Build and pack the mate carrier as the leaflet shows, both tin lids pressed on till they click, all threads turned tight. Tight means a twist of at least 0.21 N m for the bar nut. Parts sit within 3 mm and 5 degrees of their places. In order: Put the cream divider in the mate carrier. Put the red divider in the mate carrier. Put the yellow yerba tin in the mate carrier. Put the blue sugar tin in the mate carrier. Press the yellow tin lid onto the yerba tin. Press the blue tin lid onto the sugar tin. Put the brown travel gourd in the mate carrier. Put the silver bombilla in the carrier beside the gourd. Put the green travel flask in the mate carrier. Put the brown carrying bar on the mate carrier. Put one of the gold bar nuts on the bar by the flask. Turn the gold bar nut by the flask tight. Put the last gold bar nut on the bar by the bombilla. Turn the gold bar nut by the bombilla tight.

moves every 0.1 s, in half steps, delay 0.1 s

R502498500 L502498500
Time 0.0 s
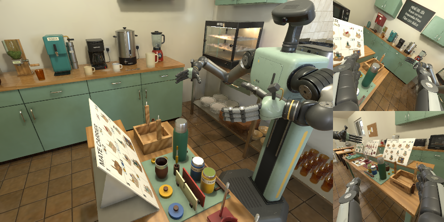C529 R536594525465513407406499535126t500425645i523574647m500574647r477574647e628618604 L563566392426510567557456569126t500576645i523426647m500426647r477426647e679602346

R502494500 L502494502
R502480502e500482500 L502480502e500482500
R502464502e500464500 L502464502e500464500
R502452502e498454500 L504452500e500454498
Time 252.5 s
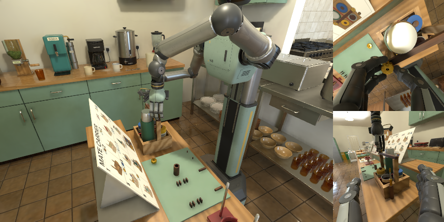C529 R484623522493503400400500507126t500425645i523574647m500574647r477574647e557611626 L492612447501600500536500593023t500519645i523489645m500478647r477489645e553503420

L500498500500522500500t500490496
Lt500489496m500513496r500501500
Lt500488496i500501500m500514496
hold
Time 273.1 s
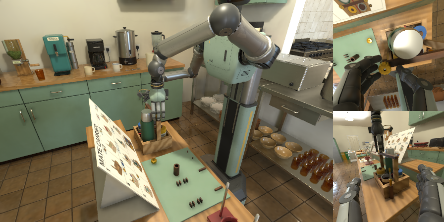C529 R484623522493503400400500507126t500425645i523574647m500574647r477574647e557611626 L491613448501600499488501599040t500527645i523475646m500469647r477475646e552505420

Li500499500m500503500
Lm500503500
L502496498t500502500i500497500m500501500r500497500
L502480498t500503500i500496500m500499500r500496500
L502462498500498500500i500497500r500497500
L493442491500482502500
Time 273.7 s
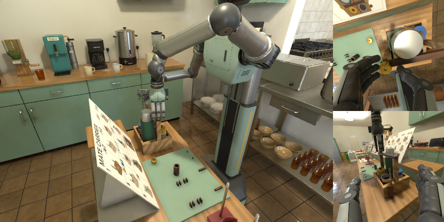C529 R484623522493503400400500507126t500425645i523574647m500574647r477574647e557611626 L491610448501600499488501599041t500529645i523472647m500471647r477472647e553503420

L482434480500464500500m500501500
L470454469500446500500m500501500
L464486464500434500500
L464508462500428500500
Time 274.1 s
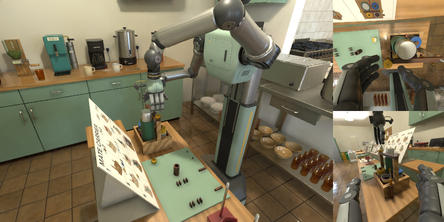C529 R484623522493503400400500507126t500425645i523574647m500574647r477574647e557611626 L486600443500600499458501591042t500530645i523471647m500471647r477471647e553502421

L468516465500430500500
L474522467500430502500
L480528468500430502500
L486532469498430500500
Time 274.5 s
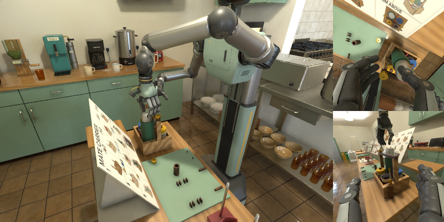C529 R484623522493503400400500507126t500425645i523574647m500574647r477574647e557611626 L478604436500600500418500557041t500530645i523471647m500471647r477471647e549510420

L487536471500430500500
L489542471500430502500
L493546471500428502500
L497548472498428500500
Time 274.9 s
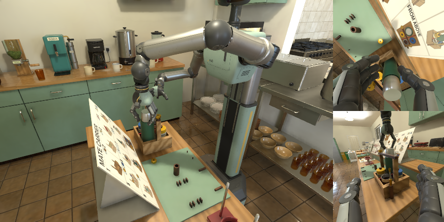C529 R484623522493503400400500507126t500425645i523574647m500574647r477574647e557611626 L475611431501600500401501514041t500530645i523471647m500471647r477471647e546518419

L499550474498428500500
L500550480500430500500
L504550479500430502500
L506550481500430502500
